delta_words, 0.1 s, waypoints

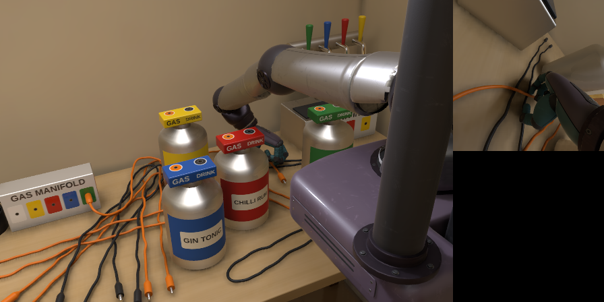R 92 679 1071, 1 97 -24, 100 0 2, 13, tips 17 27 106, 17 67 108, 6 43 74, -10 41 65, -21 39 60. Base. Camera 1464, -2 50 87, 100 5 0

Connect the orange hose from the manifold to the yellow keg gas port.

R up 4 tipaway 0 open 1t500500500i500499500m500500500r500500500l501500499 B500500500
